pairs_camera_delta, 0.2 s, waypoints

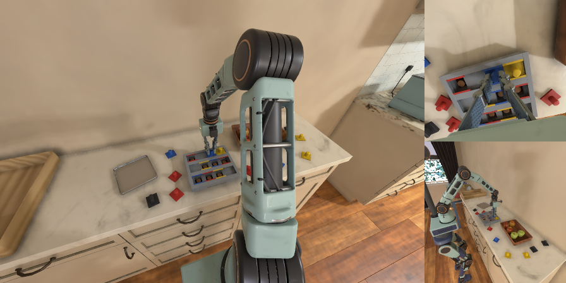R -6 43 801, 0 73 68, 96 -20 21, 18. Base. Camera 637, 0 -73 -68

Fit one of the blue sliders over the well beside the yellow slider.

position x=+0 y=+0 z=+0 rotation rx=+0.0 ry=-0.3 rz=+0.0 grip=+11 | base forward=+0 left=+0 turn_left=+0.0
